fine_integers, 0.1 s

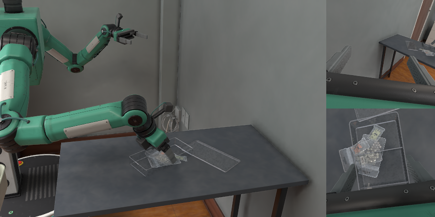R 506 -698 813, 47 19 -86, 37 -93 0, 93. L 604 47 1015, 56 -82 -7, -83 -56 -7, 110. Camera 232 -1520 1372, 29 86 -42, 95 -30 2
50603,-69832,81333,-28864,-5462,-7889,9336,60431,4695,101497,16911,-9643,16281,11000

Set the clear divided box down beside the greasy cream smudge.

49184,-67839,81322,-27947,-7724,-7604,8400,60413,4713,101499,16897,-9636,16297,11000
